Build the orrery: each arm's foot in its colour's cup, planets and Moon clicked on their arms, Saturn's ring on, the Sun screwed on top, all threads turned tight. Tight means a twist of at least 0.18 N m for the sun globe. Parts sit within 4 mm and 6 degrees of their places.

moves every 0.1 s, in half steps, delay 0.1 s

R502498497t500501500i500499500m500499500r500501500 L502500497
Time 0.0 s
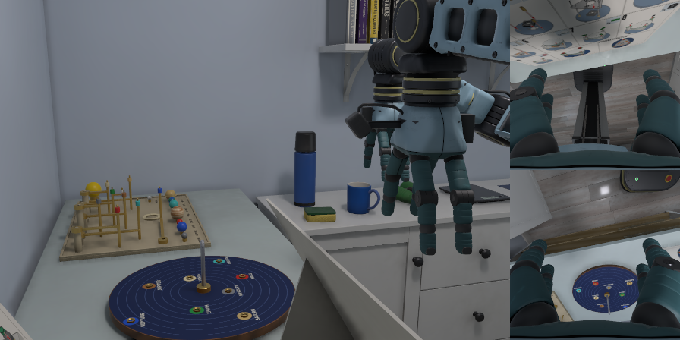C512 R565547489500600500505500400112t519434631i519566631m481566631r481434631e631526509 L548541381500600500495500600112t519566631i519434631m481434631r481566631e574498310

R502502497500510500500t500512500i500488500m500488500r500512500 L505500484
R502508497500526500500 L510500463
R502516497500552500500t500511500i500489500m500489500r500511500e500516500 L517498428e503504470
R504524495500578500500t500510499i500490499m500490499r500510499e501526498 L524498395e528508406
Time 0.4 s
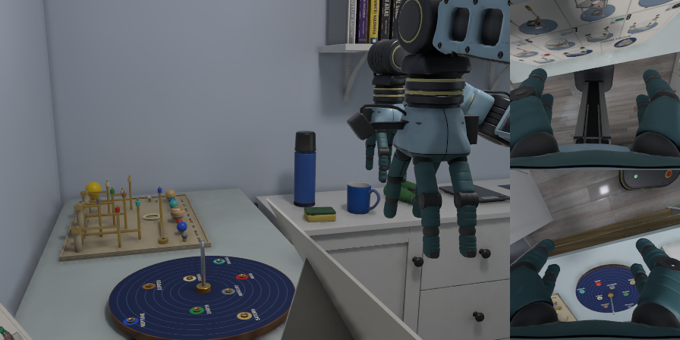C512 R564548489500600500497500400095t519445631i519556632m481556632r481444632e631526509 L548541378500600500495500600112t519566631i519434631m481434631r481566631e574498308

R505530494500596500500t500511500i500490500m500490500r500510500e500530497 L529498372
R505534494502604501500t500511500i500489500m500489500r500511500e508524499 L531500358
R505536494500606500500t500512500i500489500m500489500r500511500e507520498 L534500355
R505536496500608500500t500512500i500489500m500489500r500511500e511520498 L534500355
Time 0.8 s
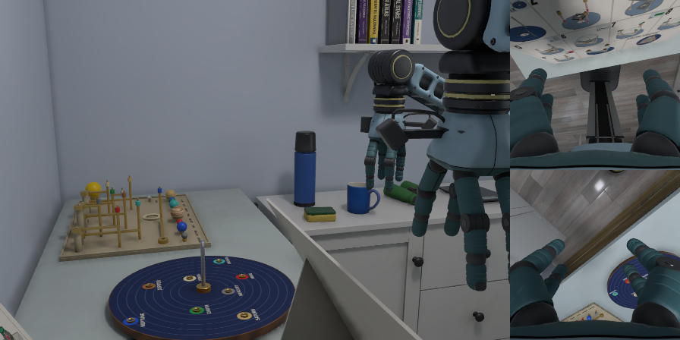C512 R565553489500600500448500415071t519457631i519545631m481545631r481455631e631530509 L552541359500600501495499600112t519566631i519434631m481434631r481566631e580500291

R505536496500608500500t500512500i500489500m500489500r500511500 L534498355
R504536495500608500500t500512500i500489500m500489500r500511500 L532500357
R505536494500608500500t500512500i500488500m500488500r500512500 L534500355
R505536494500608500500t500512500i500488500m500488500r500512500 L532500354
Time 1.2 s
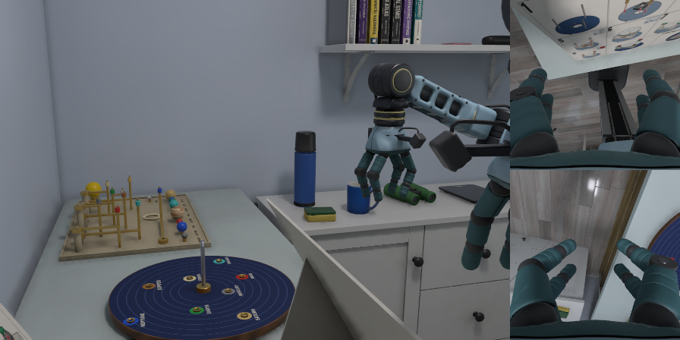C512 R565560488500600500409500460044t519472631i519532632m481532632r481468632e633533508 L556541336500600501495499600112t519566631i519434631m481434631r481566631e592505273

R504534495502608501500t500511500i500487500m500487500r500513500 L530500367
R505534496500608500500t500506500i500488500m500488500r500512500 L524500391
R504532498500598500500t500504500i500494500m500494500r500506500 L518500426
R504528498500580500500t500502499i500497499m500497499r500503499e508500499 L511498458
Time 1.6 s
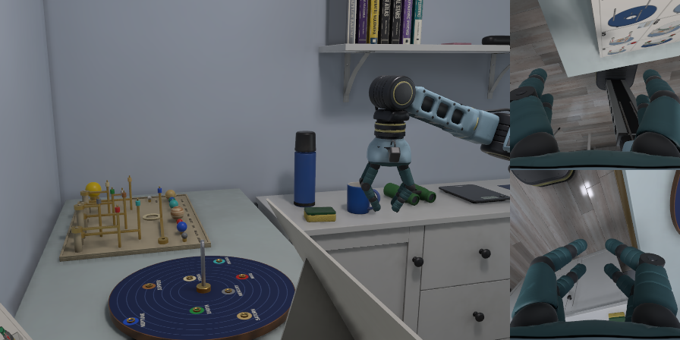C512 R566565487500600500402500519019t519483631i519519632m481519632r481481632e635535508 L561541315500600501495499600112t519566631i519434631m481434631r481566631e607511261

R504518498500556500500t500507498i500491497m500491497r500509497
R501510498t500501500i500498500m500498500r500502500
hold
Rt500497501i500502501m500502501r500498501
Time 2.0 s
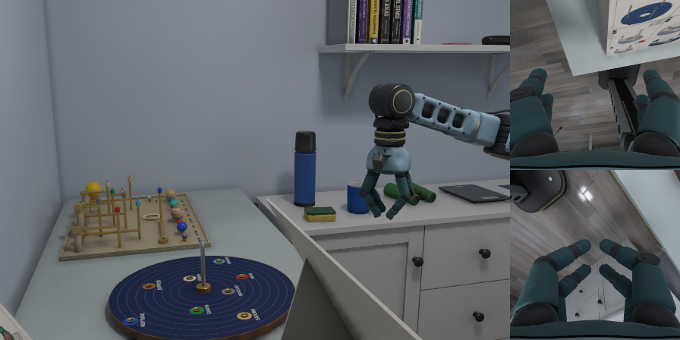C512 R566569487500600500412501548010t519487630i519514630m481514630r481486630e636535508 L561541312500600500495500600112t519566631i519434631m481434631r481566631e610512260

hold
R503498500
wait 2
R504498498
R506496499
hold
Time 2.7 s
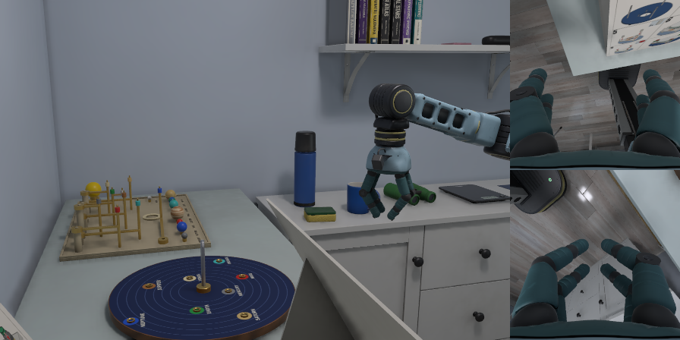C512 R566569487500600500412500548014t519485631i519515631m481515631r481485631e636535508 L561541312500600500495500600112t519566631i519434631m481434631r481566631e610512260

hold
hold
hold
R501494498 L503494500e503490500
R501480498e497478500 L503480500e503476500
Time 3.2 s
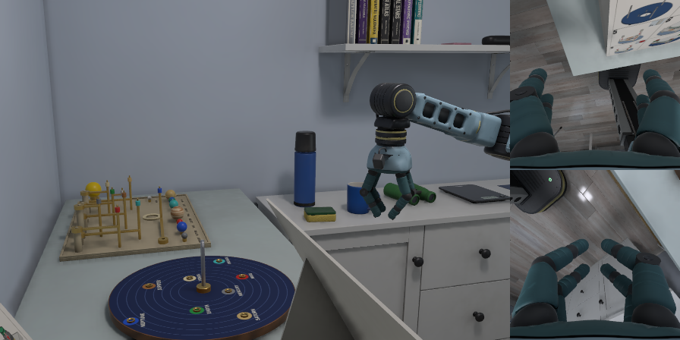C512 R566568487500600500412500548014t519485631i519515631m481515631r481485631e636535508 L561541312500600500495500600112t519566631i519434631m481434631r481566631e610512260

R501464498e499462502 L504462498e503460500
R503454500e500452500 L504452498e501452498
R503456500e500454500 L504456498e500456500
R503470500 L503472500e500468500
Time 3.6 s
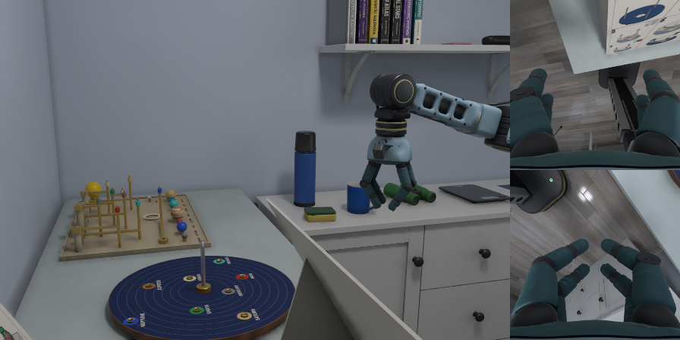C512 R566563487500600500412500548014t519485631i519515631m481515631r481485631e636531508 L561535312500600500495500600112t519566631i519434631m481434631r481566631e611507260

Le500486500
hold
hold
hold
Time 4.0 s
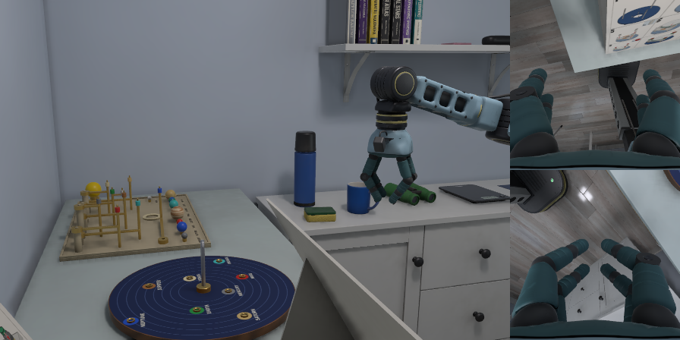C512 R566560487500600500412500548014t519485631i519515631m481515631r481485631e636527508 L561533312500600500495500600112t519566631i519434631m481434631r481566631e611503260

hold
B500499501
B500495503
B499490506
B498483510
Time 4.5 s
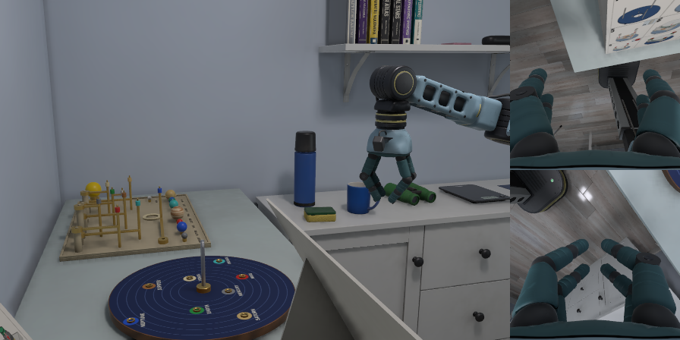C512 R565560487500600500412500548014t519485631i519515631m481515631r481485631e636527508 L562533312500600500494500600112t519566631i519434631m481434631r481566631e611503260

B498477514
B498471518
B498466522
B497461525
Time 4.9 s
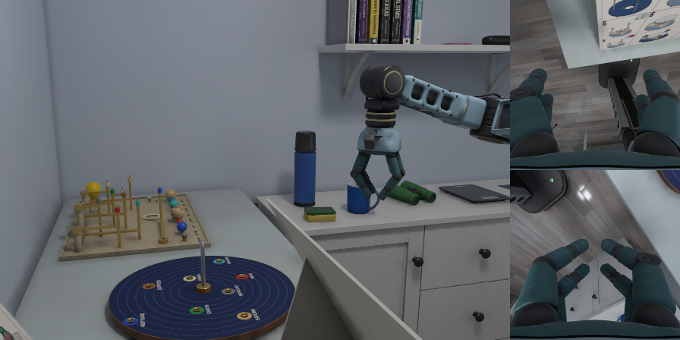C512 R561560494500600500410500544014t519485631i519515631m481515631r481485631e631527517 L565532319500600500490500599112t519566631i519434631m481434631r481566631e616503268

B497457528
B497452530
B497447533
L500498503 B496443535
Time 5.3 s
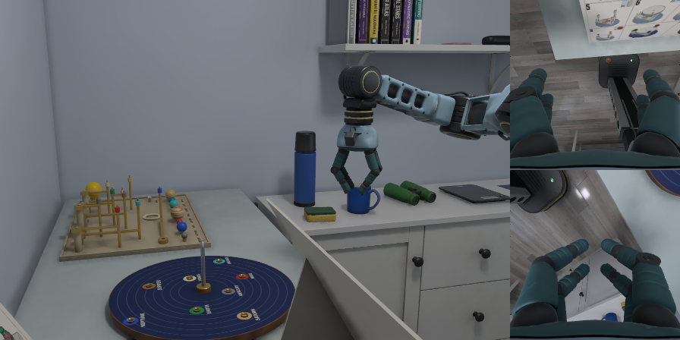C512 R552560505500600500407500536014t519485631i519515631m481515631r481485631e620527533 L571533331500600500481500598112t519566631i519434631m481434631r481566631e626503284

B496441538
B496438539
B497435541
B497433542
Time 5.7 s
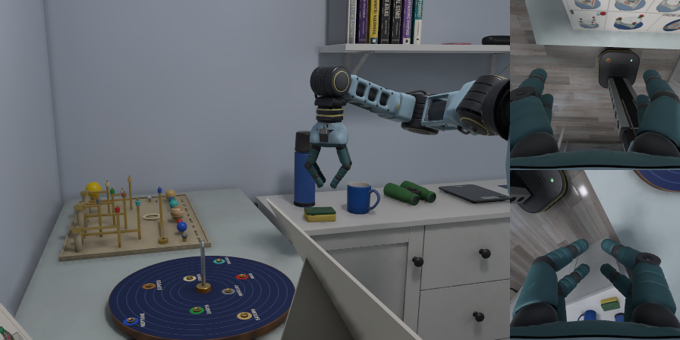C512 R538560519500600500403500525014t519485631i519515631m481515631r481485631e604527554 L577532348500600500470500595112t519566631i519434631m481434631r481566631e636503307

B496432543
B496431543
B496431544
B497431544
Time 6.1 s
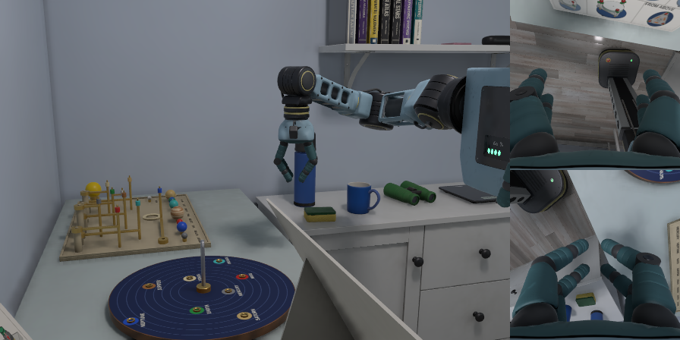C512 R521560533500600500401500512014t519485631i519515631m481515631r481485631e581527576 L581532369500600500458500591112t519566631i519434631m481434631r481566631e645503335

B496432543
B496433542
B496436541
B497438539
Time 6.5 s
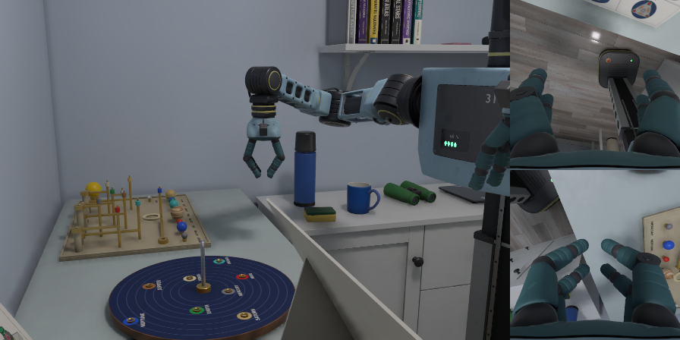C512 R502560545501600500400501500014t519485631i519515631m481515631r481485631e556527594 L583532389500600500447500585112t519566631i519434631m481434631r481566631e651503364

B497440537
B497443536
B496447534
B496452530
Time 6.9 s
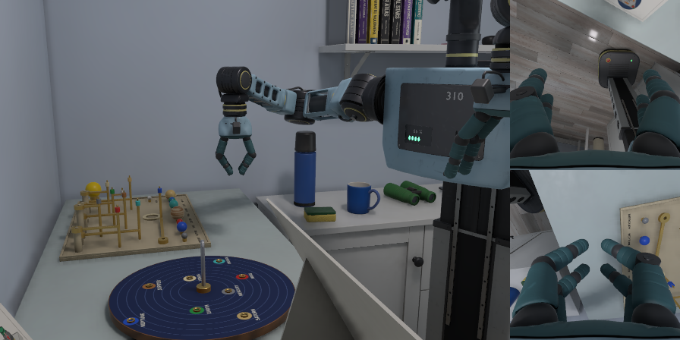C512 R484560552501600500401501489014t519485631i519515631m481515631r481485631e532527608 L582532407500600500438500578112t519566631i519434631m481434631r481566631e652503389

B497456527
B498461525
B498466522
B498472518
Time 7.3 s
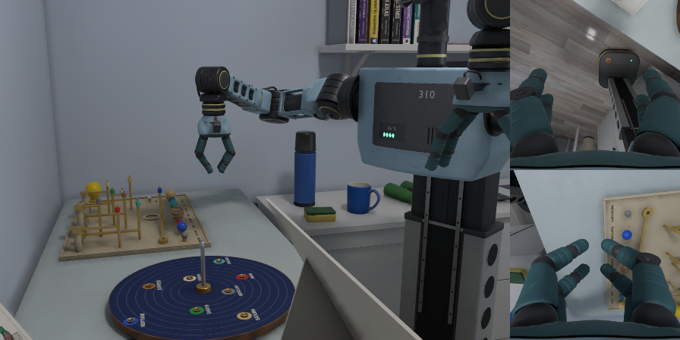C512 R471560557501600500402500481014t519485631i519515631m481515631r481485631e514527617 L580532419500600500432500573112t519566631i519434631m481434631r481566631e652503409

B498477514
B498483511
B499489507
hold
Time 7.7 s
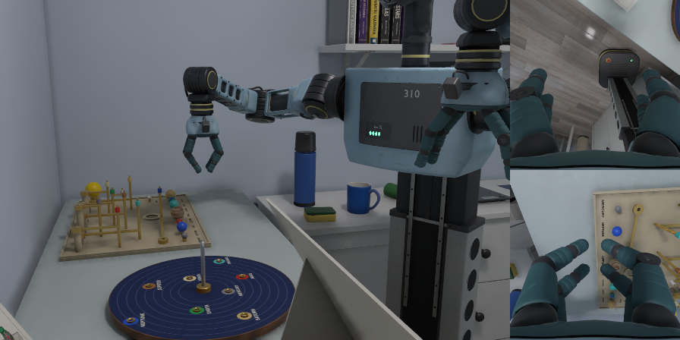C512 R464560559501600500403501477014t519485631i519515631m481515631r481485631e503527621 L579532426500600500429500570112t519566631i519434631m481434631r481566631e651503419

hold
hold
hold
hold
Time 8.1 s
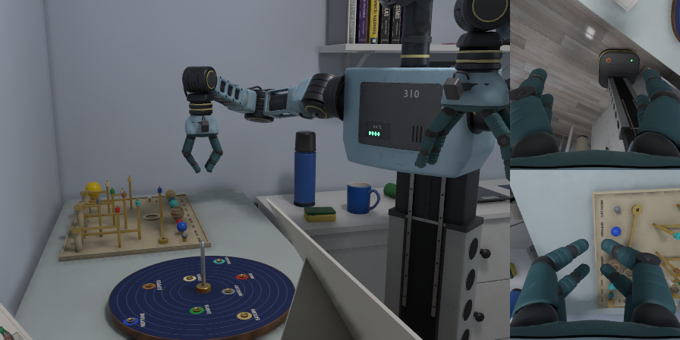C512 R464560558500600500403500477014t519485631i519515631m481515631r481485631e502527621 L579533425500600500429500570112t519566631i519434631m481434631r481566631e651503420

hold
hold
hold
hold
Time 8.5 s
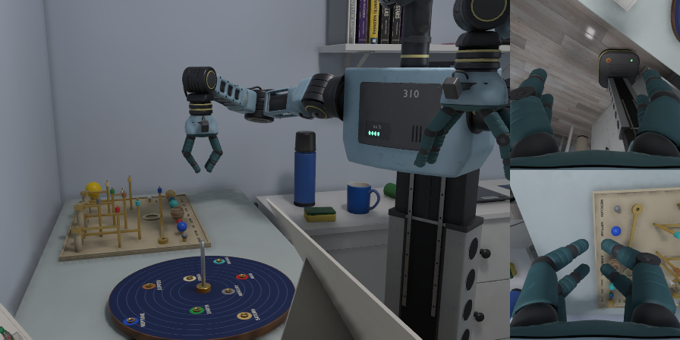C512 R464560558501600500403500477014t519485631i519515631m481515631r481485631e502527621 L579532426500600500429500570112t519566631i519434631m481434631r481566631e650503420

B502498500
B512492500
B524484500
B532479500
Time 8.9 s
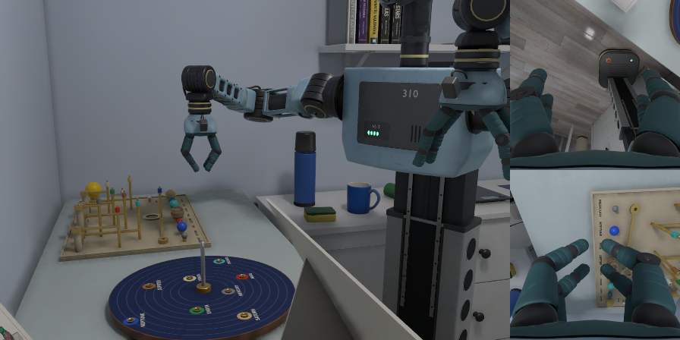C512 R462559558500600500403500477014t519485631i519515631m481515631r481485631e500527620 L577532425500600500429500570112t519566631i519434631m481434631r481566631e648503420

B530480499
B521486499
hold
hold
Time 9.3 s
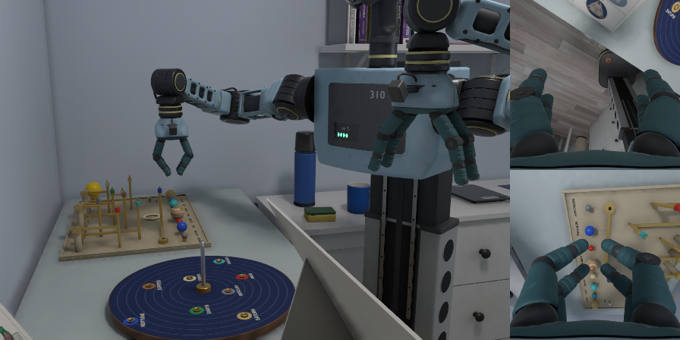C512 R445562555502600500403502477014t519485631i519515631m481515631r481485631e486527618 L559533422501600500429501570112t519566631i519434631m481434631r481566631e634503417

hold
hold
hold
hold
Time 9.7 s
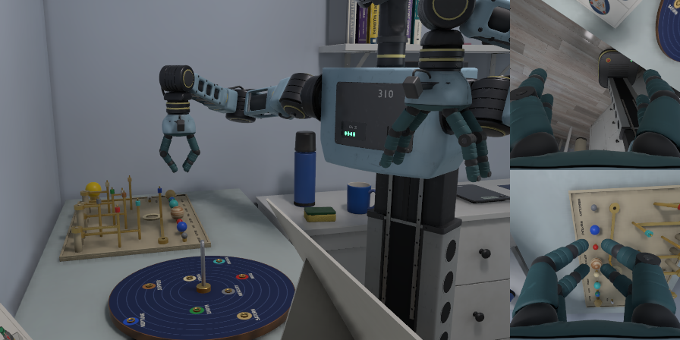C512 R449560556500600500403500477014t519485631i519515631m481515631r481485631e487527618 L564532423500600500429500570112t519566631i519434631m481434631r481566631e635503417

hold
hold
hold
hold
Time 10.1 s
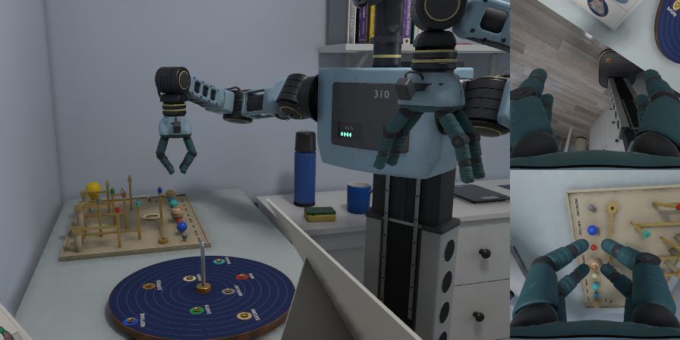C512 R448560555500600500403500477014t519485631i519515631m481515631r481485631e487527618 L562532422500600500429500570112t519566631i519434631m481434631r481566631e634503417

hold
hold
hold
B503498500
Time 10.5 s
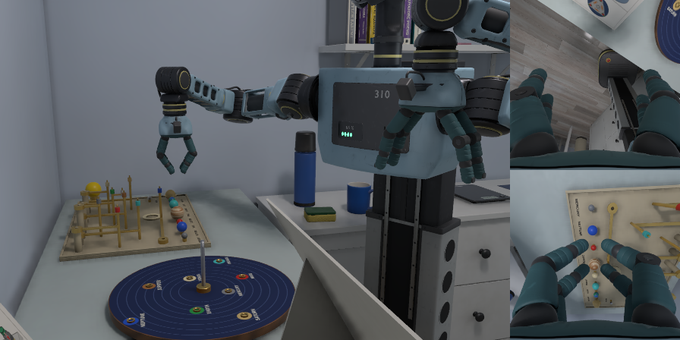C512 R448560555501600500403501477014t519485631i519515631m481515631r481485631e486527618 L562532422500600500429500570112t519566631i519434631m481434631r481566631e634503417

B510490500
B519481500
B523478500
B518483499
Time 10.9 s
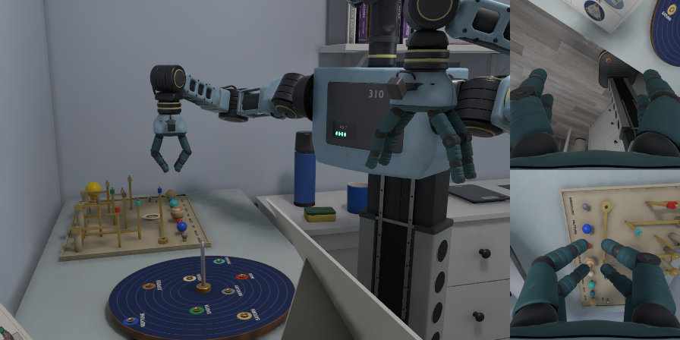C512 R442559555500600500403500477014t519485631i519515631m481515631r481485631e481527618 L557532422500600500429500570112t519566631i519434631m481434631r481566631e629503417

hold
hold
hold
hold
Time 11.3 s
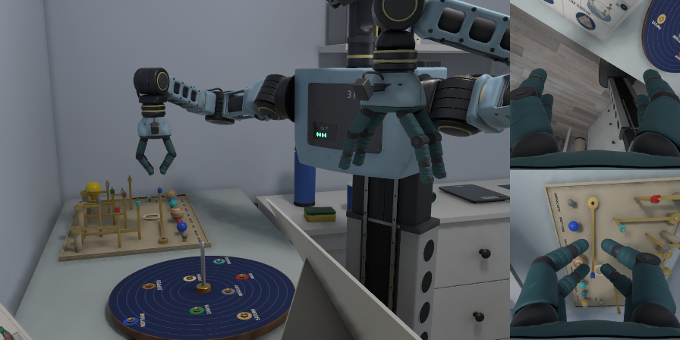C512 R436560555501600500403500477014t519485631i519515631m481515631r481485631e475527618 L550532422500600500429500571112t519566631i519434631m481434631r481566631e623503417

hold
hold
hold
hold
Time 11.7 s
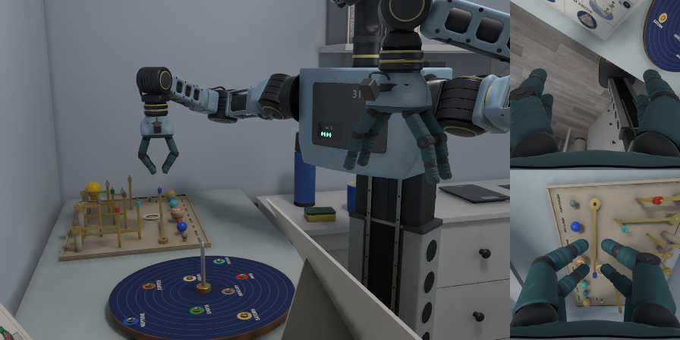C512 R436561555501600500403501477014t519485631i519515631m481515631r481485631e475527618 L550533422501600500429500571112t519566631i519434631m481434631r481566631e622503416

hold
hold
hold
hold
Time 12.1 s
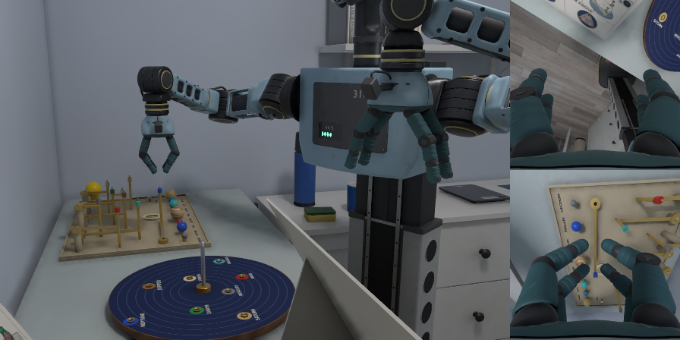C512 R437560555500600500403500477014t519485631i519515631m481515631r481485631e475527618 L551532422500600500429500570112t519566631i519434631m481434631r481566631e622503417

hold
R502512501502500501500
R504526501503500502500e501512498
R503546500506500502500
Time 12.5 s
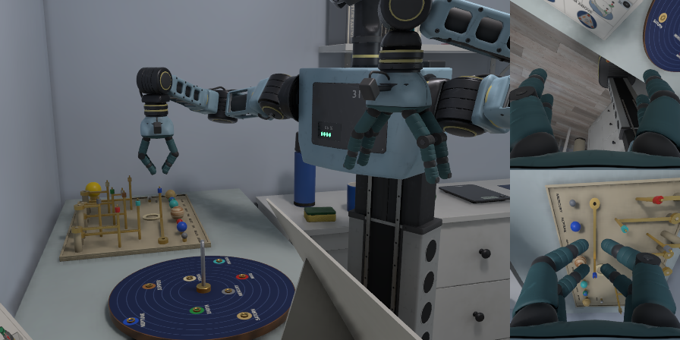C512 R436561555500600500403500477014t519485631i519515631m481515631r481485631e475527618 L551532422500600500429500571112t519566631i519434631m481434631r481566631e622503416

R501560498506500502500
R502558501507500500500
R502548501506500502500
R503528502
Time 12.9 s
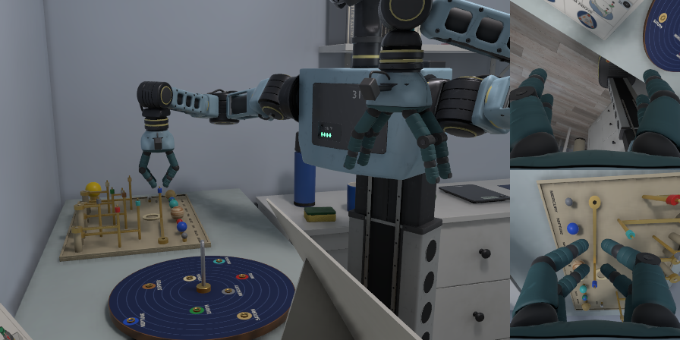C512 R436570555500600504403501477014t519485631i519515631m481515631r481485631e475529618 L551532422500600500429500570112t519566631i519434631m481434631r481566631e622503417

hold
hold
R503500500
hold
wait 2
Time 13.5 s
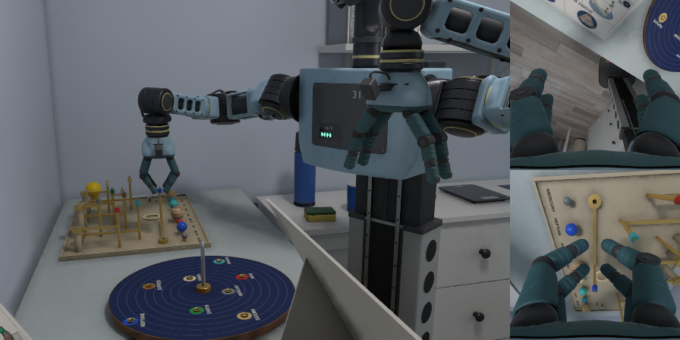C512 R436573555499600505403500477014t519485631i519515631m481515631r481485631e475529618 L551532422500600500429500570112t519566631i519434631m481434631r481566631e622503417

R504506498500502500500
R504518495501504498500
R504544495e501516498
R503570500e504524495
R502588501e508532496
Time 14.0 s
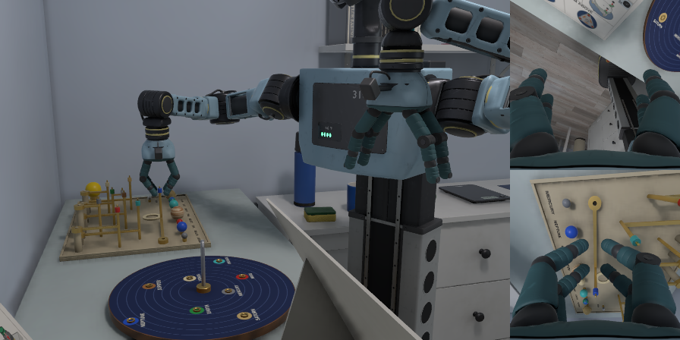C512 R437576555500600506402501478014t519485631i519515631m481515631r481485631e475529617 L551532422500600500429500571112t519566631i519434631m481434631r481566631e622503417

R502598501e507524498
R503598500
R503596500
R504578501
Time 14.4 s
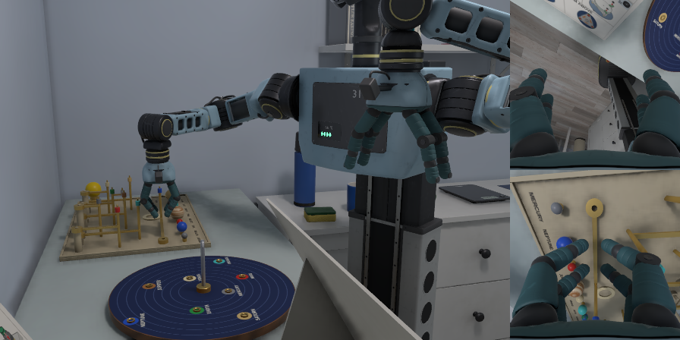C512 R437591554500600506402502479014t519485631i519515631m481515631r481485631e476533617 L551532422500600500429500571112t519566631i519434631m481434631r481566631e622503417

R503558502
R503536502
R502522501
hold
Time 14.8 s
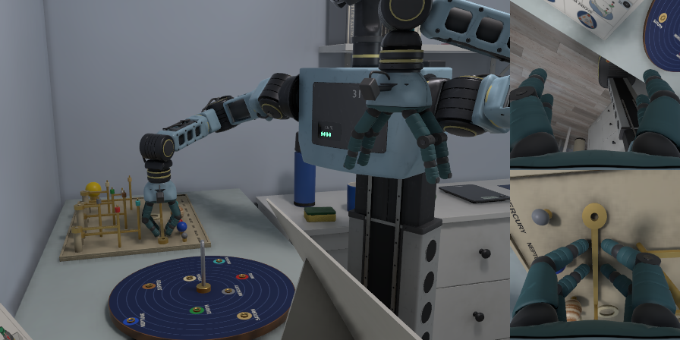C512 R437602555500600506402501479014t519485631i519515631m481515631r481485631e475533616 L551532422500600500429500571112t519566631i519434631m481434631r481566631e622503417

hold
hold
hold
Rt500505500i500496500m500495500r500505500
hold
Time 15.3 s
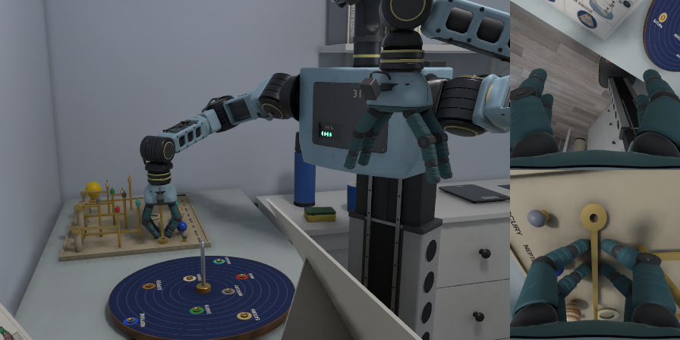C512 R437603555500600506402501479014t519485631i519515631m481515631r481485631e475533616 L551532422500600500429500571112t519566631i519434631m481434631r481566631e622503416

Rm500495500r500505500
Rt500506500i500495500m500495500r500505500
Rt500506500m500499500r500501500
Rt500506499i500495500
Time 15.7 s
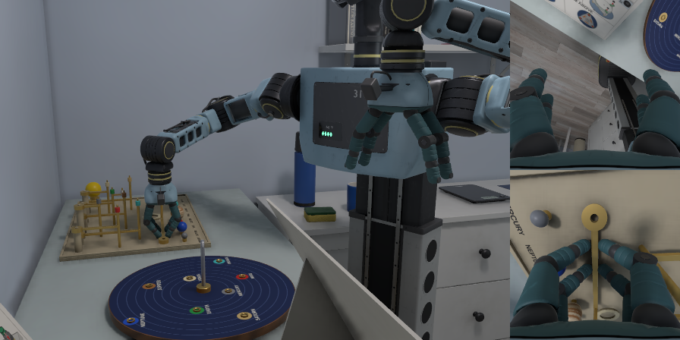C512 R437603555500600506402501479008t518487632i519511631m481511632r481489632e475533616 L551532422500600500429500571112t519566631i519434631m481434631r481566631e622503416

R497502500t500508499i500501500
R497484500t501509496i500490496m500488495r500512495
R497458500t501520489i500473484m500471483r500529483
R499418502t500527481i500459467m500458467r500540469
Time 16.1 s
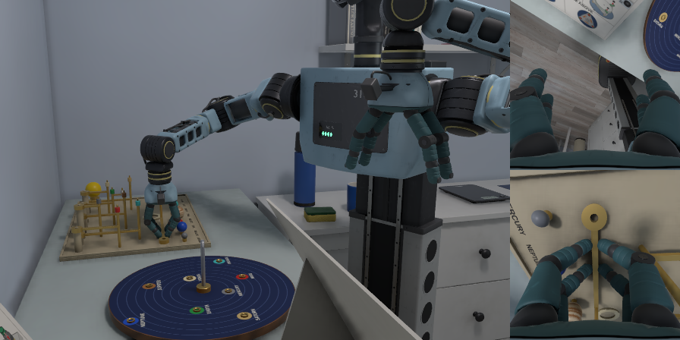C512 R437603554500600506402502478004t518491632i519511632m481511632r481490631e475533616 L551532422500600500429500570112t519566631i519434631m481434631r481566631e622503416

R503382502t500528480i500457463m500457464r500542465
R506354502i500461467m500463468r500537469e499496502
R504338501500500500500t500523484i500463468e486486495
R502330501t500498504i500499502m500499502r500500502e472474487
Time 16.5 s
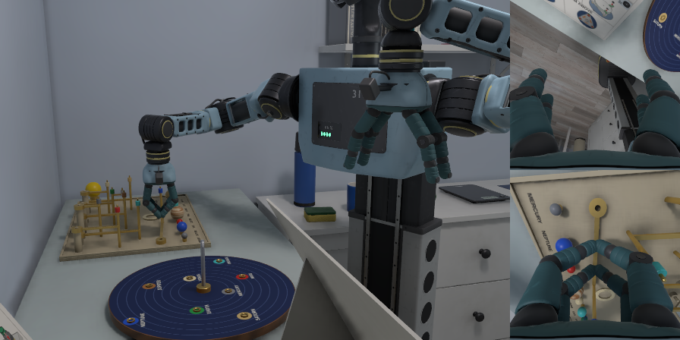C512 R437587554500600505402501479000t519497628i519506629m481505629r481496629e477534617 L551532422500600500429500570112t519566631i519434631m481434631r481566631e622503417

R500330500
R499344502t500499502i500498501
R496362502t500509495i500484492m500484492r500515492e467432488
R489380502t500520488i500469480m500470480r500530480e470418487
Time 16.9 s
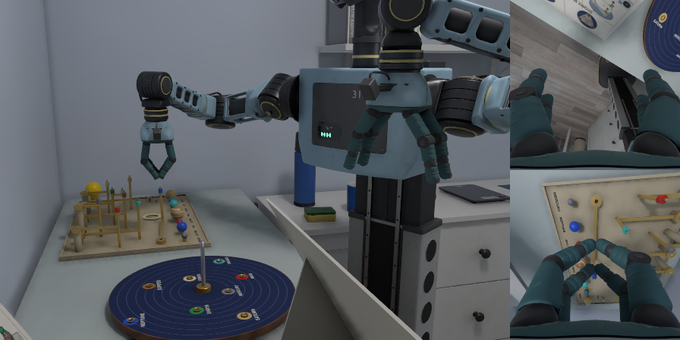C512 R436560554499600505402500479000t519494631i519508632m481507632r481493632e472530615 L551532422500600500429500570112t519566631i519434631m481434631r481566631e622503416

R468404496t500513493i500478488m500479488r500522488e470416483 Le500500500
R450428490t500505498i500489495m500490495r500510495e466434472
R440456487t500501500i500495498m500496498r500504498
R444478491t500500499
